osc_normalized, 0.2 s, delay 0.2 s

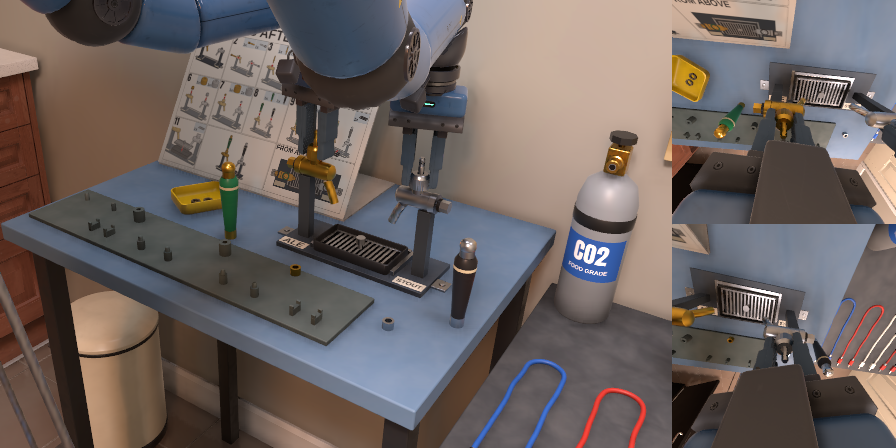R 642 -90 1000, 0 0 -100, 37 -93 0, 25. L 641 80 1000, 0 1 -100, -8 -100 -1, 25. Base. Camera -143 -435 1360, 76 46 -46, 54 -84 4

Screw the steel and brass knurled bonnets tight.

[0.000, 0.000, -0.002, 0.000, 0.000, -0.683, 0.99, -0.001, -0.005, -0.001, -0.007, 0.012, -0.666, 0.99, 0.000, 0.000, 0.000]
